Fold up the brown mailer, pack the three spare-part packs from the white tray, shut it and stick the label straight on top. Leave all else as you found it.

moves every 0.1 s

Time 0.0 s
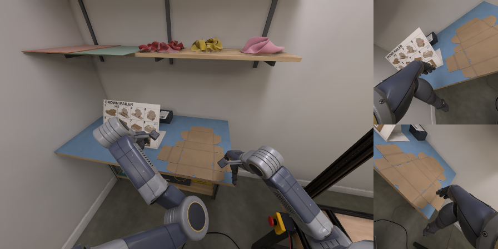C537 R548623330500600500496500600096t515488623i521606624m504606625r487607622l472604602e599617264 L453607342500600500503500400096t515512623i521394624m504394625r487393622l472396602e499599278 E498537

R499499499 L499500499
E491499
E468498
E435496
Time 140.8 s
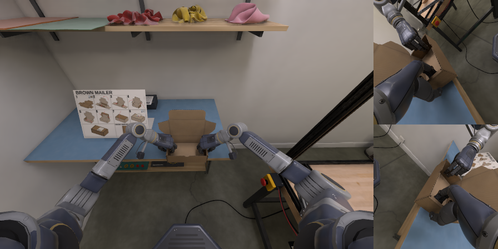C545 R527650347500598521400500501018t515530624i524564625m506561626r490540565l479539559e601602280 L475650348501598522400501501020t515471624i524437625m507436625r490460565l478461560e411617276 E500545

Ri500496500m500494500 Li500505500
Rt500504500i500495500m500494499 Lt500497500i500505500m500505500
Rt500504500i500495500m500494499 Lt500497500i500502500m500505500
Rt500504500i500495500m500499499 Lt500497500i499500499m499500500
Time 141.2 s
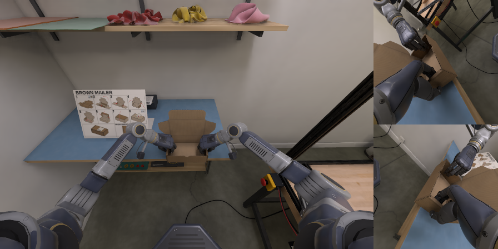C545 R527650347500598521400500501008t515534625i524558625m507556626r490540564l479539559e601602280 L475651348501598522400501501012t516468624i524440626m507441626r490460564l478461559e411617276 E500545

Rt500499500i500495500 Lt500497501m500499500
Ri500495500 Lt499497501
Rt501509497i499497498m499495498 Lt499496500i500499500
Rt503526490i497489495m499488494r500500499l500501498 Lt500494500
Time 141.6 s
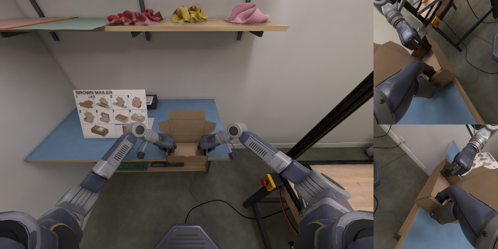C545 R527650347500598521400500501006t515534624i524556625m506556625r490540564l479539559e601602280 L475651348501598522400501501010t515464625i524439625m507439626r490460564l478461559e411617276 E500545

Rt505539481i495482491m498481490r500500497l501500497 Lt500494500
Rt506542477i495480490m498480488r500501497l501501497 Lt500499499m500501499
Rm498481489r500501497l501501498 Lt502484493i499507498m499509496r500500501l501500499
Rt506540477r500501497l501501498 Lt504469483i498515494m499516492r500499498l501500497
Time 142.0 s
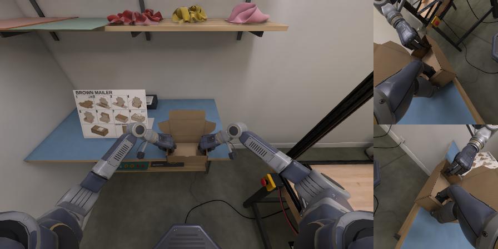C545 R527650347500598521400500502003t516537624i525554625m507555624r490542561l479540556e601602280 L475651348500598522400500501005t515461624i523441625m506441625r490460564l479461559e411617276 E500545

Rl500500498 Lt506460475i497520491m498520489r500500497
Ri494482491r500501497l500500498 Lt506461476i497518492r500500497l501500497
Lm497518490r500500497l501500498
Rm499480488r500501497l500501498 Ll500500498
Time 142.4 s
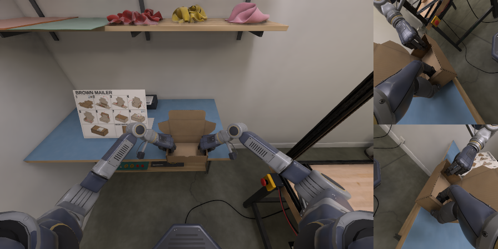C545 R527650346500598521400500501003t514537624i521555625m506555625r490543558l479540553e601602279 L474651348500598522400500501003t516460623i525442624m507442624r490459560l479461555e411617276 E500545

Ri498480490l500501498 Lr500499497l500500498
Lt506462477l500500498
hold
R501500500 L500501499r499499498l500499498
R502496501 L500497500
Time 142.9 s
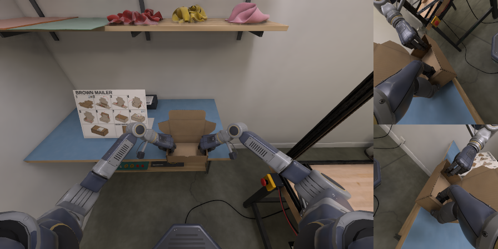C545 R527650346500598520400500501003t515537624i522555625m506555625r490543556l478541551e601602279 L475651347500598521400500501003t515460623i525442624m505442624r490458557l479460552e411616276 E500545

R502494501 L500495500
R501495500t504533483i498484493m499483490l500501499 Lt505468483i496515494m500516492r500499499l500499499
Rt504532484i498485493m499483491 Lt504473487i497512495m500513494
Rt503531485m499484491 Li497513495l500499499
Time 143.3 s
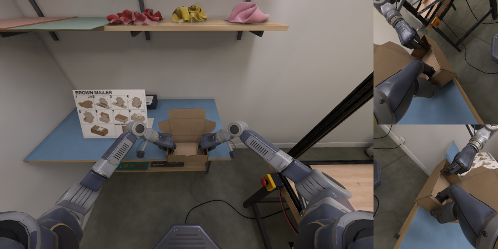C545 R527649347500598520400500501003t515537624i523555625m507555625r490543556l478542551e601602280 L475649347500598521400500501004t515460623i524441624m508441625r490457556l478459551e411616276 E500545

Ri497486494 Lt504469484i497515494m497515492
Rt504536481i497483492m498481489 Lt505464479i497518492m498518490 B502504500
Rt505539478i496481491m499479487 Lt506462477i497519491m499519489 B506515501
B511530502
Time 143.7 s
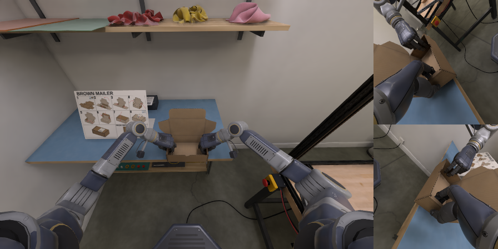C545 R526649347499598520400499502003t516537624i528554625m507555625r490543556l478542551e601602280 L474649348500598521400499502003t514460623i523442624m502442624r490457556l478459551e410616276 E500545

Ri493483492 Lm502519489 B514542503
R494500500t503540477 B516547504
R497499499500499499500 B515544504
R502499498 B512534503
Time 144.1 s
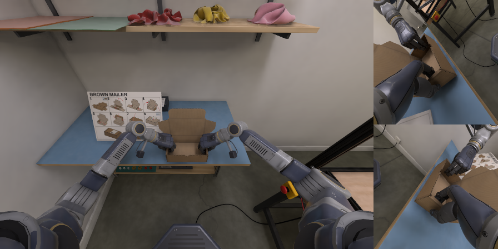C545 R528649346501598520400501501003t516537624i527555625m507555625r490543556l478542551e605602278 L475650347501598520400501501003t515460623i522442624m506442624r490457556l478459551e415616275 E500545

Lt506465480i498518492m499518490 B507519501
Lt504472486i499514494m499514493l500499500
Lt504474487i498513495
Lt505469484i498515494m503516492
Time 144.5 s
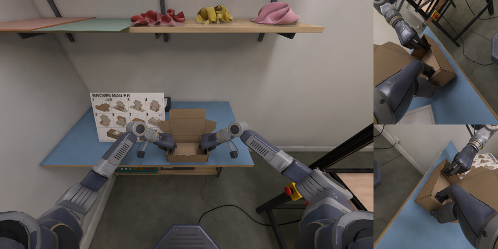C545 R527649347500598520400500501003t516537624i527555625m507555625r490543556l478542551e601602280 L475649347500598521400499501004t515460623i523441624m506441625r490457556l478458551e410616276 E500545

Lt505466481i497517493m500517491
Lt505463478i497520491m498519490
hold
L499499499
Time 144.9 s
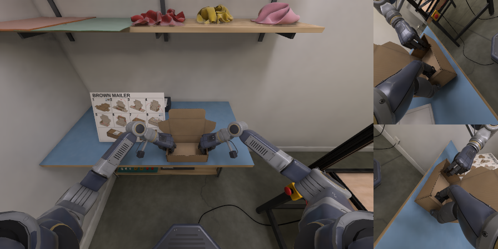C545 R527649347500598520400500501003t516537624i527555625m507555625r490543556l478542551e602602280 L475650347500598520400500501003t516460623i526442624m505442625r490457556l477458551e411616276 E500545

Li494519491m499519489
hold
hold
R498503500 L498502500
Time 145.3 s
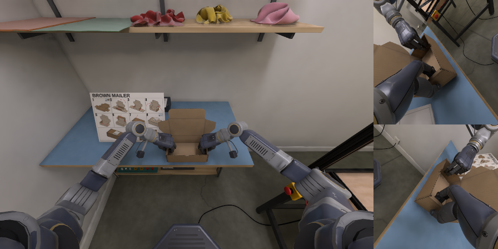C545 R527649347500598520400500501003t516537624i527555625m507555625r490543556l478542551e601602280 L474650347500598521400500501003t516460623i525442624m508442624r490457556l477458551e411616276 E500545

R497506501501500500500 L496503501
R498504500t504537480m497481488 L497502501t503465481i495518492m497517491
Rt502531485i494487494m498484491 Lt502472486i496514494m498513493
Rt503534482i494485493m497482489 Lt503470485i496516493m500515492
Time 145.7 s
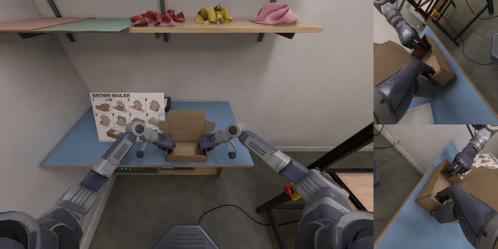C545 R526650347500598521400500501003t515537624i524555625m504555625r490543556l478542551e601602280 L474651348500598521400500501004t514460623i523442624m504442625r490457556l477458551e411616276 E500545

Rt504538479i494482492m499480488 Lt506466481i497518492m503518490
Rt504531485i496486493m501483490 L500500499t503476489i498512495m500513494
Rt501511496i498495498m499494497 Lt501492497i500504498m500504498
Rt500499500i501501500m498501500 Lt501501500i501499500m501499500
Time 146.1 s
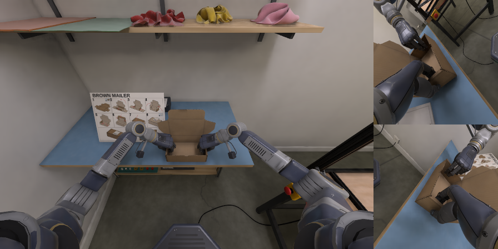C545 R526650347500598521400500501004t515536624i523556625m505556625r490543556l478542551e601602280 L474651348500598521400500501005t515461624i523441624m505441625r490457556l477458551e411616276 E500545

Rt500498500i501502500m498502500 L501499498t500502500i501498500m499498500
R501501500t500497500i501503500m499503500 Lt500503500i500497500m499497500
Rt500496500i500504500m499504500 Lt500503500i500496500m500496500
R501496499t500489500i500513500m500513500r500498504l501498503 L501497498t500515500i500488500m501488500r500502504l501502502
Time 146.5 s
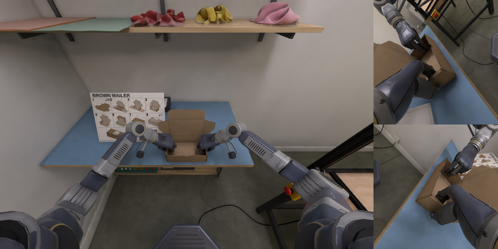C545 R526651347500598521400500501013t515532624i524560625m503560625r490543556l478542551e601602280 L474650348500598521400500501013t514465624i523437624m504437625r490457556l478458551e411616276 E500545

R500479497t500488500i500513500m501513500r500499504l500499503 L501482497i500490501m501491501l501503504
R500460495t500491500m502509500r500498507l501498506 L500466496i500494501m502494501r500502507l501501504
R501453494m502503500r500500504l500499503e509479508 L500458495t501504500r500500504l500501503
R505455494500501501500i499501500r500500504l501498503e511479505 L503459495500499500500m501499500r500500504
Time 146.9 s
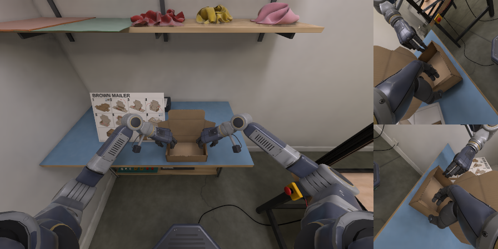C545 R527634346500598521400500501035t515522624i524572625m505571625r490541563l478540556e604597281 L474636346500598521400500501034t515478624i523428625m506429626r490459562l478460556e409613279 E500545

R521469490499505503500r500500502l501499503 L514466494501497500500r500500502l500500502
R537485486499509505500r500500502 L525474494502495500500r500500502l501500502
R547496484499512507500r500500502 L535482493502493501500r500500502
R550502483499513508500r500499501l500500501e514516448 L542488493502492501500l500500502e513494517
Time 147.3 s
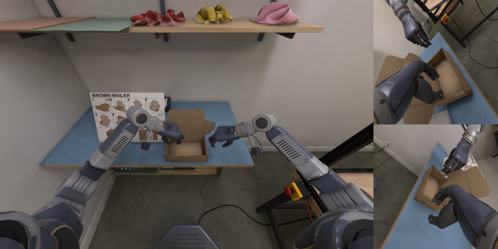C545 R543628340495598521402491516035t514521624i523572625m506571625r490541565l479539559e611598268 L486626344497597523400499492035t515478624i523428625m506428626r490459565l479461558e411609285 E500545

R550505483499513507500m501501500r500499501e509514449 L544492493503491500500r500501501l500500502
R549505484499513507500e504514452 L544494493504490500500
R548505484499512507500e500513455 L544495493503491500500
R549505484499512507500e496511459 L545494493503491500500
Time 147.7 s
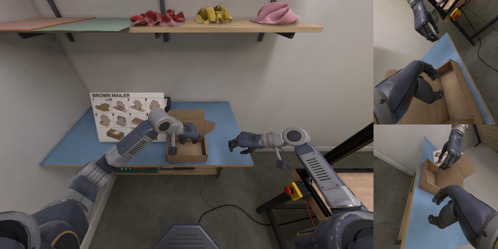C545 R565631333488597522408481535036t514521624i523572625m507572625r490540566l479539559e613604246 L506623342493596526402499478035t515478624i523428625m506428626r490460566l478461559e420607293 E500545

R549505484499513507500e494509463 L545494494503490501500
R549504484499513507500e493508468 L545494493503491501500
R549504484499513507500e493506473 L544494493504491500500
R548504484499513507500e493504477 L544495493504491500500
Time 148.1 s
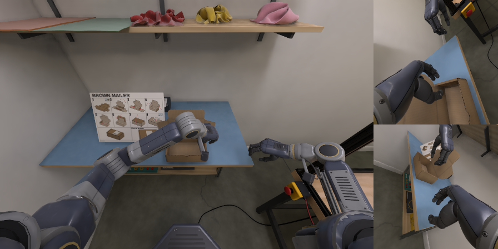C545 R586633326481595524420471552036t514521624i523572625m507572625r490540566l479539559e609608231 L525621339487595530407499464035t515478624i523428625m506428626r490460566l478461559e435603302 E500545

R548505483499512506500e494502481 L544495493503491500500
R548505483499512506500e495501485 L544494493503491500500
R549504484499513507500e497499488 L544494493503490501500
R545504485499512507500e499498492 L541494493503491501500
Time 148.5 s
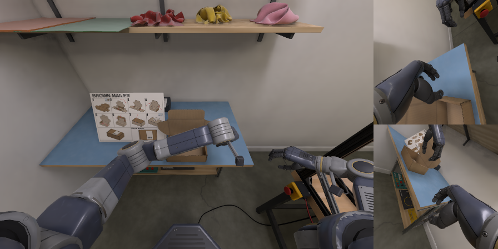C545 R608635319476593527435464567036t514521624i523572625m507572625r490540566l479539559e607609223 L545619336481593531413499451035t515478624i523428625m506428626r490460566l478461559e455597307 E500545

R527502490500507504500 L525496495503495500500
R508500496
hold
hold
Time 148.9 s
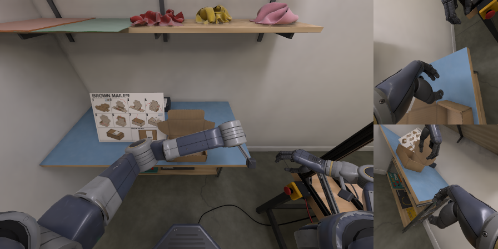C545 R612636318474592528438462569036t514521624i523572625m507572625r490540566l479539559e606609222 L549618336481593532414500449035t515478624i523428625m506428626r490460566l478461559e461594307 E500545

hold
hold
Lt500501501i501498501m500501499
Lt500508502i499490502m499509495
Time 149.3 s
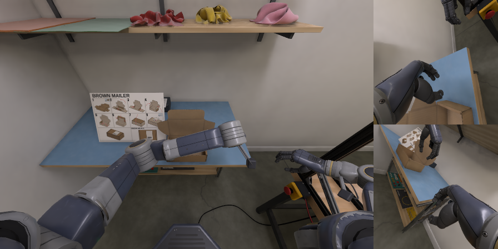C545 R612636318475593528438462569036t514521624i523572625m507572625r490540566l479539559e606609222 L549618336481593532414500449036t515479624i524427626m506429625r490460566l478461559e461594307 E500545

Lt500520502i496478501m499524477
Lt500528499i495472498m500525462
Lt500526497i496477496m499516462
Lm500506476
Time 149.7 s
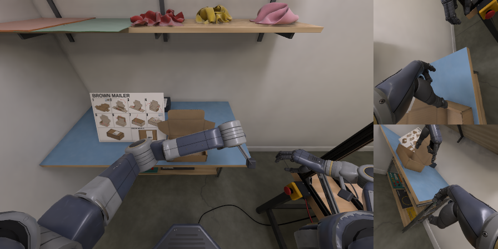C545 R612636318475593528438462569036t514521624i523572625m507572625r490540566l479539559e606609222 L549618336481593532414500449067t515509624i519397625m505456584r490460566l478461559e461594307 E500545

Li496495498m501502490
Lm501501494
Lm501500495
hold
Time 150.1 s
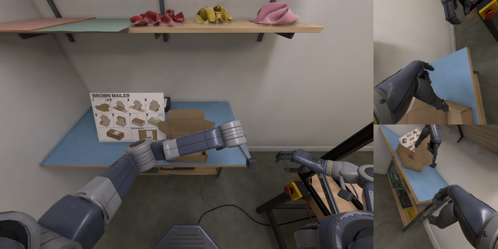C545 R612636318475593528438462569036t514521624i523572625m507572625r490540566l479539559e606609222 L549618336481593532414500449072t515512623i515394623m506457575r490460566l478461559e461594307 E500545

hold
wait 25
R499496499 L499496499
R499490499e501490500 L499491499e501492500
R499484499e501483500 L499484499e501484499
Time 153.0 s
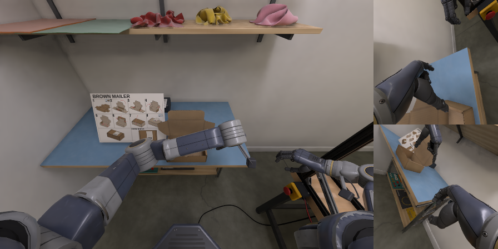C545 R612635318475593528438462569036t514521624i523572625m507572625r490540566l479539559e606609222 L549618336481593532414500449072t515513623i515394623m506457574r490460566l478461559e461594307 E500545

R499479499e500479501 L499478499e501479500
R499474499e501478501 L499475499e501477501
R499472499e502477501 L499473499e502476501
R499476499e501478501 L499476499e501478500
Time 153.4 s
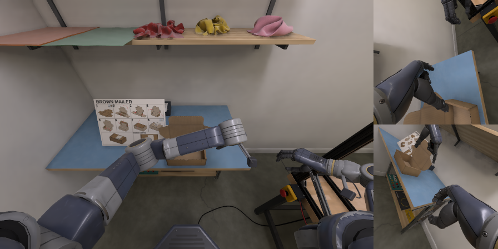C545 R612634318475593528438462569036t514521624i523572625m507572625r490540566l479539559e607608222 L549617336481593532414500449072t515513623i515394623m506457574r490460566l478461559e462594307 E500545

R499479499e500479501 L499479499e501479500
R499480499e500480501 L499480499e500479500
R499479499e500480501 L499479499e500480500
R499479499e500479501 L499479499e501480500
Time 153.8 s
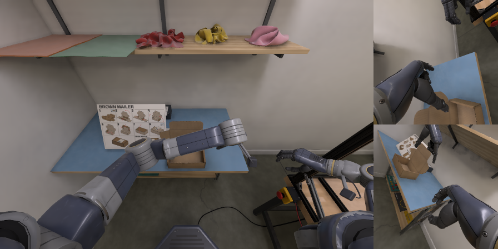C545 R612634318475593528438462569036t514521624i523572625m507572625r490540566l479539559e607609222 L549617336481593532414500449072t515513623i515394623m506457574r490460566l478461559e462595307 E500545

R498478499e501479501 L499478499e501479500
R499479499e501479501 L499479499e500479500
R499479499e500479501 L498479499e500480500
R499479499e500479501 L498480499e500480500
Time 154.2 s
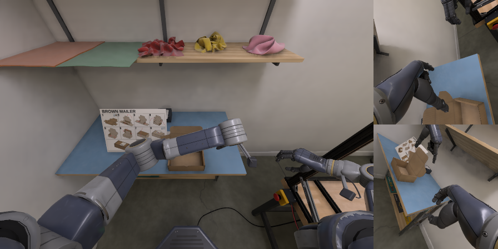C545 R612634318475593528438462569036t514521624i523572625m507572625r490540566l479539559e607609222 L549617336481593532414500449072t515513623i515394623m506457574r490460566l478461559e462595307 E500545

R499479499e500479501 L499479499e501479500
R499481499e500480501 L499481499e500480500
R499486499e499482501 L499486499e499483499
R499493499 L499493499
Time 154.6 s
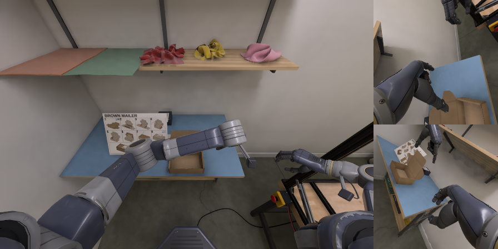C545 R612636318475593528438462569036t514521624i523572625m507572625r490540566l479539559e606609222 L549618336481593532414500449072t515513623i515394623m506457574r490460566l478461559e461595307 E500545

hold
L499500498
hold
hold
hold
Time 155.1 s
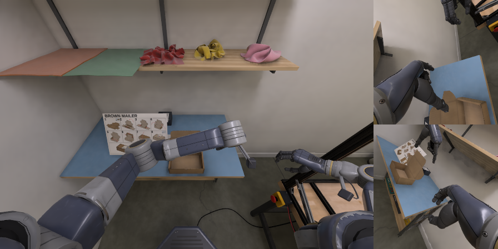C545 R612635318475593528438462569036t514521624i523572625m507572625r490540566l479539559e606609222 L549618336481593532414500449072t515513623i515394623m506457574r490460566l478461559e461594306 E500545

B501502499
B503508495
B507516490
B510523486
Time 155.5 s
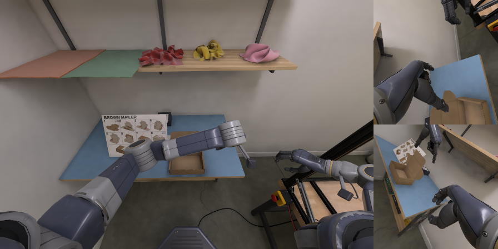C545 R611636318474592528438462569036t514521624i523572625m507572625r490540566l479539559e606609223 L548618336480593532414500449072t515513623i515394623m506457574r490460566l478461559e460594306 E500545

B513530482
B516536478
B519542473
B521547470
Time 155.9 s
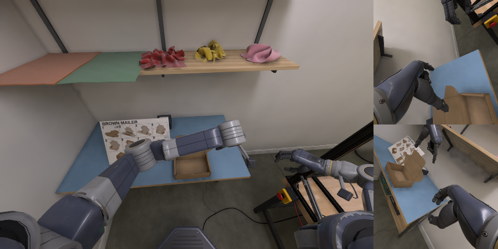C545 R612635318475593528438462569036t514521624i523572625m507572625r490540566l479539559e609609223 L548618336481593532414500449072t515513623i515394623m506457574r490460566l478461559e462595305 E500545

B523552467
B525556465
B527559463
B528561462
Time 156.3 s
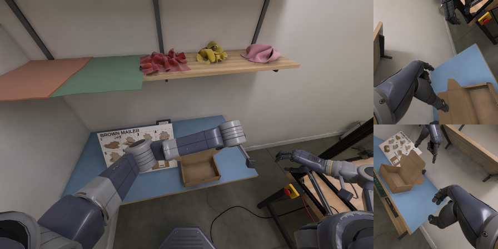C545 R612635318475593528438462569036t514521624i523572625m507572625r490540566l479539559e610609223 L549618336481593532414500449072t515513623i515394623m506457574r490460566l478461559e463594305 E500545

B529563460
B530563460
B530563460
B529563460
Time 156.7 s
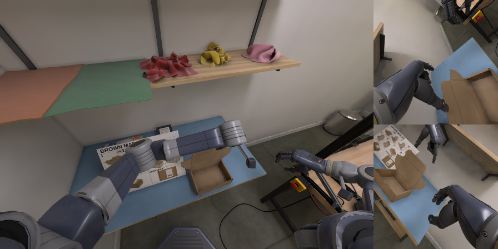C545 R612635318475593528438462569036t514521624i523572625m507572625r490540566l479539559e610609223 L549618336481593532414500449072t515513623i515394623m506457574r490460566l478461559e464594305 E500545

B528561461
B527558463
B525555466
B523551468
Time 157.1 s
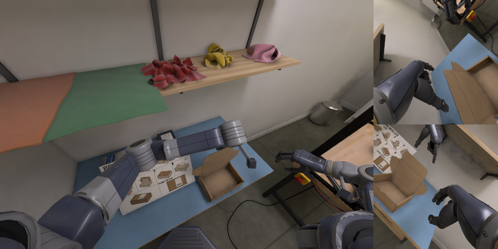C545 R613635318475593528438462569036t514521624i523572625m507572625r490540566l479539559e610609222 L549618336481593532414500449072t515513623i515394623m506457574r490460566l478461559e464594305 E500545

B521546471
B518541474
B515535478
B513529482
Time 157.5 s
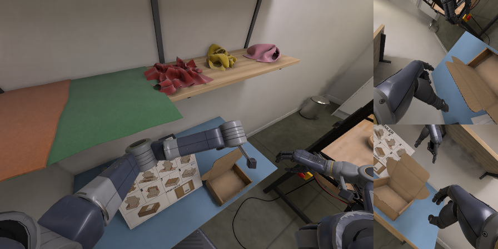C545 R613635318475593528438462569036t514521624i523572625m507572625r490540566l479539559e609609222 L549618335481593532414500449072t515513623i515394623m506457574r490460566l478461559e464594305 E500545

B510522486
B506515491
B503507495
hold
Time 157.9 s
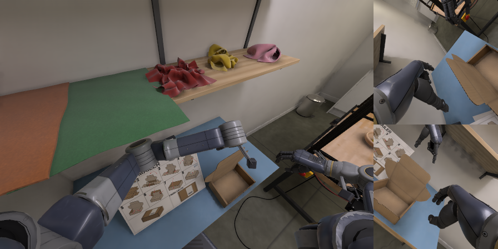C545 R613635318475593528438462569036t514521624i523572625m507572625r490540566l479539559e608609222 L549618335481593532414500449072t515513623i515394623m506457574r490460566l478461559e463594306 E500545

L501499498500500500500
hold
hold
hold
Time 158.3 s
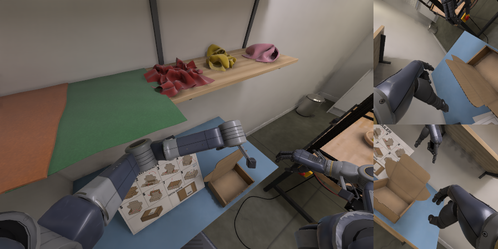C545 R612635318475593528438462569036t514521624i523572625m507572625r490540566l479539559e606609222 L549618336481593532414500449072t515513623i515394623m506457574r490460566l478461559e461594307 E500545

hold
hold
hold
hold
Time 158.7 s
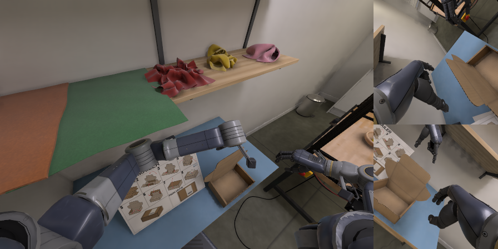C545 R612635318475593528438462569036t514521624i523572625m507572625r490540566l479539559e606609222 L549618336481593532414500449072t515513623i515394623m506457574r490460566l478461559e461594306 E500545

hold
hold
hold
hold
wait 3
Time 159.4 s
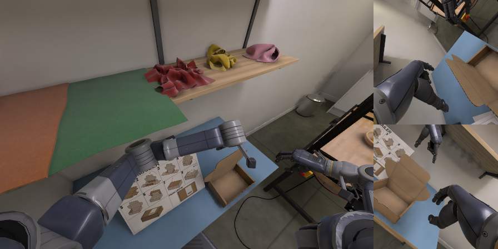C545 R612635318475593528438462569036t514521624i523572625m507572625r490540566l479539559e606609222 L549618336481593532414500449072t515513623i515394623m506457574r490460566l478461559e461594306 E500545

hold
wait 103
L486511513499500499500t500497501i500508502
L473523527498500498500t500488501i500512502
L467529533497500498500t500494502i500511503
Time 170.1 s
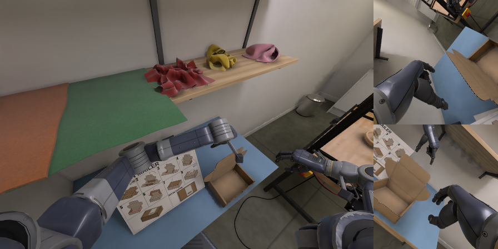C545 R612635318475593528438462569036t514521624i523572625m507572625r490540566l479539559e606609222 L542625344482594530414500449060t515505625i515404625m506457574r490460566l478461559e455598306 E500545

L468528533497500498500t501480503i501524501m500500498r500500498l501500498
L470528532497500498500t500497500i500501500m500500501r500500501l501500500
L472529532497500498500t500486501i500511500m500500499r500500499l500500499
L473529533496500497500t499508498i499489499m500500501r500500501l500500501e485505496
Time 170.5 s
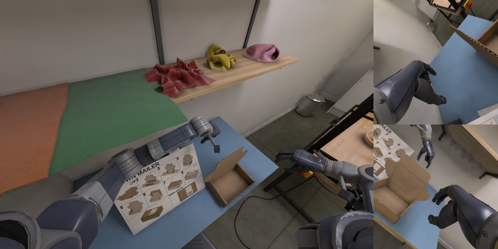C545 R612635318475593528438462569036t514521624i523572625m507572625r490540566l479539559e607609222 L530638358485596525414500449043t515494626i515415627m506457573r490460565l479461559e445603303 E500545

L472528533496500497500t500499500i500502500e487502498
L466525530495500497500t500506498i500491498
L460521524494500496500i500495499
L453513515494500495500
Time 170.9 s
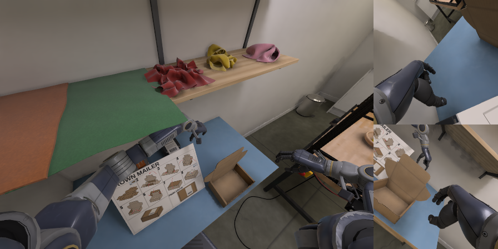C545 R612635318475593528438462569036t514521624i523572625m507572625r490540566l479539559e606609222 L515649370490598516414500449053t515499624i515407625m506457574r490460566l479461559e438605301 E500545

L449506506493500495500t500502500
L447501500493500495500
L446498497493500496500e472503488
L446497496492500496500e473500489
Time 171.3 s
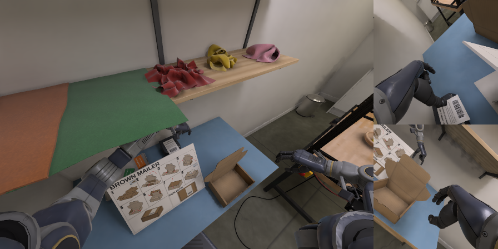C545 R613635318475593528438462569036t514521624i523572625m507572625r490540566l479539559e607609222 L492649371497600506414500449055t515501625i515406625m506457574r490460566l479461559e426608295 E500545

L447497496492500496500e477500490
L447499495493500496500e479501489
L447500494494500496500
L447502491495500497500
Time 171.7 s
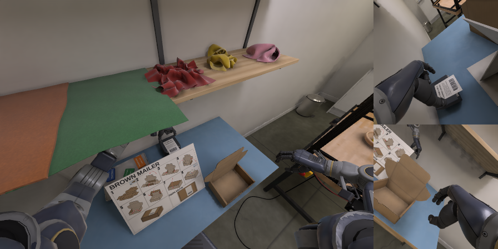C545 R613635318475593528438462569036t514521624i523572625m507572625r490540566l479539559e607609222 L469649369503600497414501449055t515501625i515406625m506457574r490460566l479461559e416609290 E500545

L449505487496500499500
L451509483
L452511480500500501500
L453513478502500501500e484509473
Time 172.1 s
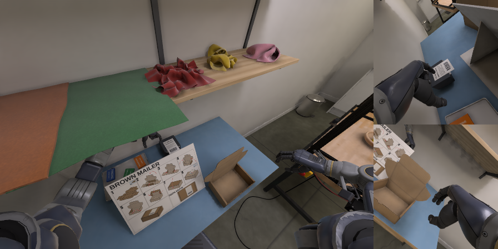C545 R613635318475593528438462569036t514521624i523572625m507572625r490540566l479539559e607609222 L448653361503600495414500449055t515501625i515406625m506457574r490460566l479461559e409613280 E500545

L454514478502500501500
L454514478502500502500
L455514478502500502500
L455514478502500502500
